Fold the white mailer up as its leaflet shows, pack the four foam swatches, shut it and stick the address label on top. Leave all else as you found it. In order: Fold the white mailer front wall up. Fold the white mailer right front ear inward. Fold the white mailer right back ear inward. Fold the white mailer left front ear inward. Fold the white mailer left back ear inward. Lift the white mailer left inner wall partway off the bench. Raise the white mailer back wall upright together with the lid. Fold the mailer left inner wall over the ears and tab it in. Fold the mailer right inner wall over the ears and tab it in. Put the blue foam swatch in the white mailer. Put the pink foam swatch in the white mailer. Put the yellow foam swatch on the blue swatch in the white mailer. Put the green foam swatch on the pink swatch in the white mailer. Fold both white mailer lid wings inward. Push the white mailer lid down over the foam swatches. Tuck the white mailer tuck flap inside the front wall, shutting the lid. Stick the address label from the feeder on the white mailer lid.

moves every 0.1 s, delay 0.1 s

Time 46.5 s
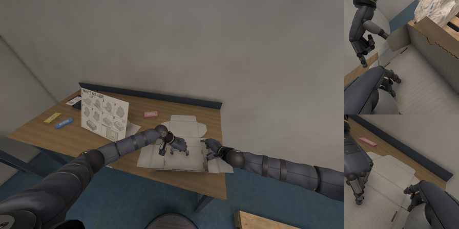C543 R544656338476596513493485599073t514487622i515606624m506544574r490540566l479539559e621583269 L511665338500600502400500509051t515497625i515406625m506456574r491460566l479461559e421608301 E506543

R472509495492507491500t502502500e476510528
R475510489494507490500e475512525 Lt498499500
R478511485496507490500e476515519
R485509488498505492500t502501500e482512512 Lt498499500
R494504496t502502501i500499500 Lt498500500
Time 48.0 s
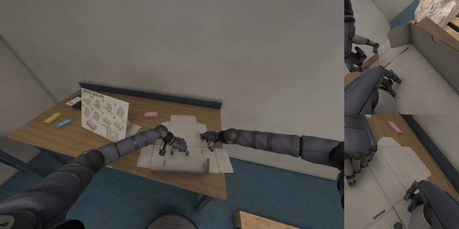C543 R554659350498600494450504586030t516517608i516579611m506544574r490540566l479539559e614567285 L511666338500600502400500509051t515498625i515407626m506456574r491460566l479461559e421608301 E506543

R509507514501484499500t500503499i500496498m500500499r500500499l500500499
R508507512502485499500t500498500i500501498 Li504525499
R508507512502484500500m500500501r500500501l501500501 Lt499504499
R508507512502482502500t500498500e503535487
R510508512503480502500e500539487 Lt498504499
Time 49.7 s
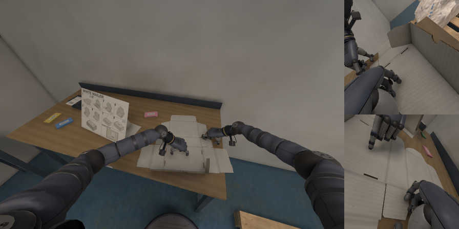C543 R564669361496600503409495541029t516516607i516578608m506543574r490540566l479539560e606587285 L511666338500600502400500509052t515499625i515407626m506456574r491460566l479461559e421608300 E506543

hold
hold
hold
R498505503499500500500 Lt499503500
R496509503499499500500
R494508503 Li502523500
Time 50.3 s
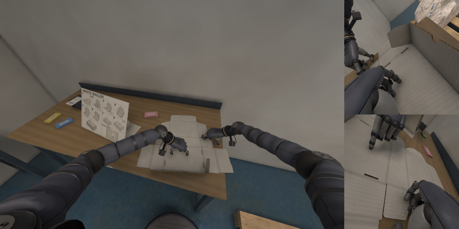C543 R564670361495600502409495541029t516516607i516578608m506543574r490540566l479539560e605588286 L511666338501600502400500509052t515499624i515407626m506456574r491460566l479461559e421608300 E506543

R493504503
R493504503500500502500
R494503503501500505500 Lt500503500i503523500
R496500502504500511500
R497498501506500516500
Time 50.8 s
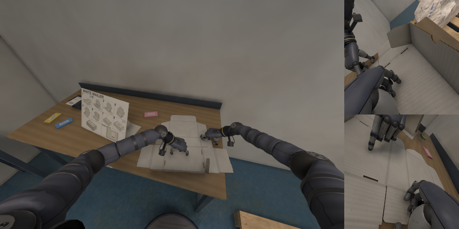C543 R561670361492600503409492541030t515515607i516578608m506543574r490540566l479539560e604589286 L511666338501600502400500509053t514500624i514407626m506456574r491460566l479461559e421608301 E506543

R499495501508500520500t501501499 Li503522500
R499493502509499521500t501502499 Li503521500
R498491502507500515500t502502499 Lt500501500
R496489502503500507500
R491488503497500495500
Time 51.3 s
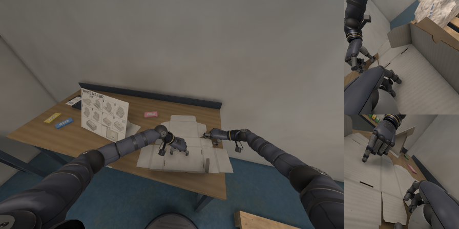C543 R561665361462591517417459537030t515515607i516578608m506543574r490540566l479539560e605598277 L510666338501600502400500509053t515501624i515408625m506456574r491460566l479461559e420608300 E506543

R487488504492500485500
R484488504490500479500t502502499 Lt499500500i503520500
R485490504490500479500 Lt500499500
R497493503495500488500
R510498502499500498500 Li502519501
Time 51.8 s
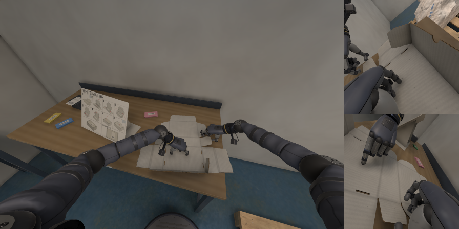C543 R558659361487599505409486540029t516516607i516578608m506543574r490540566l479539560e608586283 L510666338500600502400500509054t515501624i515408625m506456574r491460566l479461559e421608300 E506543

R518513501501500504500 Lt500499500
R514527501502500506500t499499501
R505529501502500505500
R496521503502500504500
R488511504
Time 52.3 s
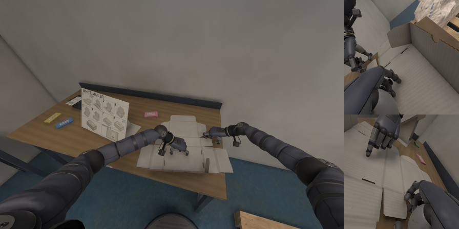C543 R563667361483598507410481540029t516517607i516578608m506543574r490540566l479539560e606593281 L510666338500600502400500509053t515500624i515407625m506456574r491460566l479461559e421608300 E506543

R484503503500501501500t500499500
R485489503501500503500 Li502520502
R487479503502500505500e510492497
R487474504502500506500 Lt499499501
R484476503502500507500
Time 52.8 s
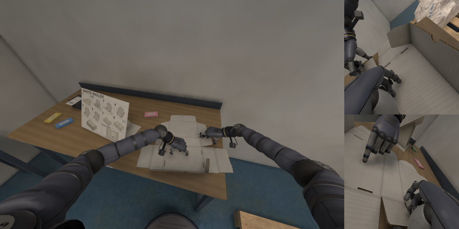C543 R556662362477597510412474539030t516516607i516578608m506543574r490540566l479539560e608591281 L510665338501600502400501509053t515500624i515407626m506456574r491460566l479461559e421608300 E506543

R479480504503500508500
R475485504503500507500t499501499 Li502520500
R471491504502500506500
R470497504502500505500 Lt500499500
R470505504501500504500e489507506 Li503519500
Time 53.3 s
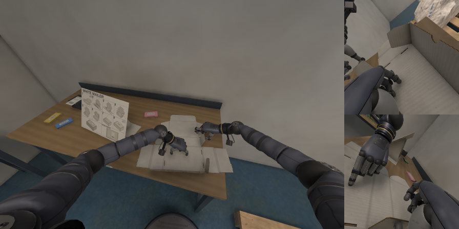C543 R544653362466593515415463538030t516516607i516578608m506543574r490540566l479539560e608592280 L510665338500600502400500509053t515500625i515407626m506456574r491460566l479461559e421608301 E506543

R470510505
R473516505499500499500t501500500
R475522504498500496500 Lt500499500
R480527504497500494500 Li502519501
R485527504497500494500
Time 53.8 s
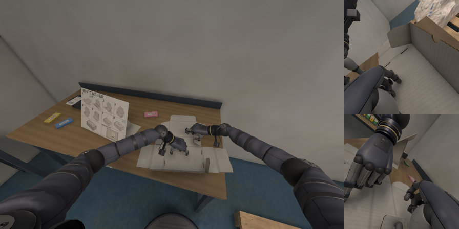C543 R528659363466593515415463538029t516516607i516578608m506543574r490540566l479539560e598597285 L510665338500600502400500509053t515500625i515407625m506456574r491460566l479461559e421608301 E506543

R492517503 Lt500498500
R499504502
R512485502501500501500 Lt500499499
R523470501502500504500e526485491
R533468501
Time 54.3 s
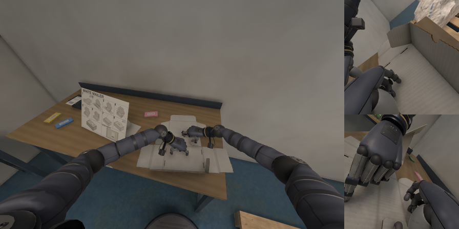C543 R528662363469594513414466538029t516516607i516578608m506543574r490540566l479539560e597597286 L511665338500600502400500509053t515500624i515407625m506456574r491460566l479461559e421608300 E506543

R539476500500500502500
R543485500 Lt500498501
R542493500
R527499501
R510502502
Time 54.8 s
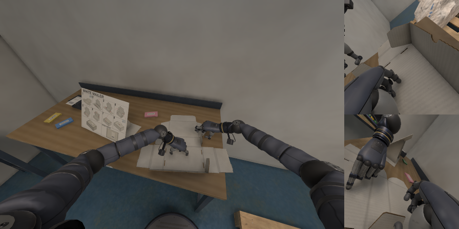C543 R550649362466593515415463538029t516516607i516578608m506543574r490540566l479539560e611590278 L510666338500600502400500509053t515500624i515407625m506456574r491460566l479461559e421608301 E506543

hold
R499502503
hold
hold
hold
R500502504
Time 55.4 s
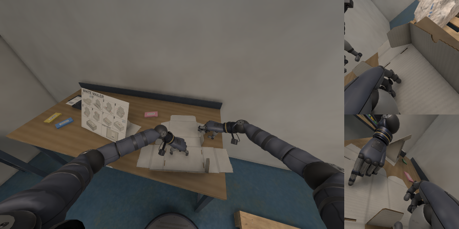C543 R551650362466593515415463538029t516516607i516578608m506543574r490540566l479539560e611590278 L510666338500600502400500509053t515500624i515407625m506456574r491460566l479461559e421608301 E506543

hold
hold
hold
R500501503t499494508i499508511 L491497499499499505500t500507500i502512504
R501499503t499489515i499515518 L492472498499498503500t501512498i503509503
R500494501t496486515 L493451497500493500500t501512498i502497501
